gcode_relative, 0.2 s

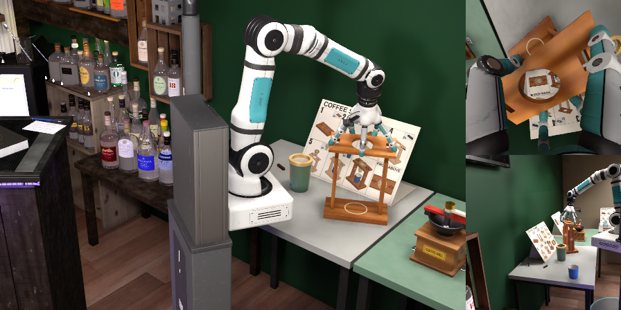R 496 89 276, 9 16 -98, 51 84 19, 108, tips 0 -65 147, 101 -34 138, 35 49 146, -35 49 147, -102 -34 138. Base. Camera -513 -1512 1110, 29 85 -43, 95 -32 1

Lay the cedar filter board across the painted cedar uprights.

G91 G1 X0.9 Y0.3 Z-3.9 A0.0 B0.0 C0.0 S92.3
